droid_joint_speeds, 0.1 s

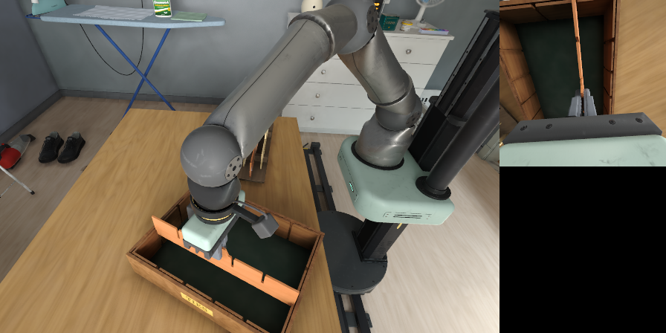R joints -26 46 29 70 -21 69 -99, 510 422 115, 0 0 -100, 44 90 0, 3. Torso joints 403. Camera 467 672 547, -1 -75 -67, -100 -2 5

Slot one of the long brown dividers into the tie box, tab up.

[0.00, 0.08, -0.03, 0.12, -0.04, -0.20, 0.03, 1.00, 0.000]
